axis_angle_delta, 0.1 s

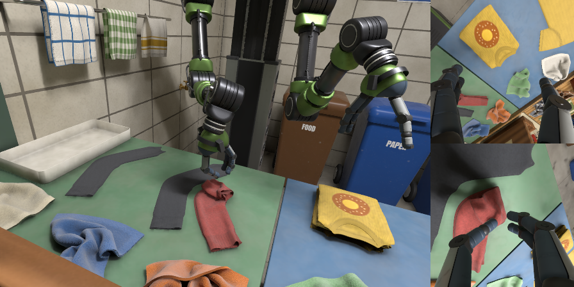R 510 84 888, -28 20 -94, -76 55 34, 16, tips 0 -17 145, 12 16 146, -12 16 146. L 484 435 1082, 12 12 -99, 71 69 17, 126, tips 0 75 145, 12 -74 147, -12 -74 147. Base. Camera 1111 264 1273, -86 -29 -43, -36 93 8

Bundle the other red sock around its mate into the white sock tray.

right position: -0.1 0.0 0.0; rotation: -0.43 -0.61 0.67 2.2; gripper: 3.7; thumb: 0.0 -1.1 0.0; index: 0.0 1.1 0.0; middle: 0.0 1.1 0.0
left position: 0.0 0.0 0.0
base: 0.0 0.0 0.0
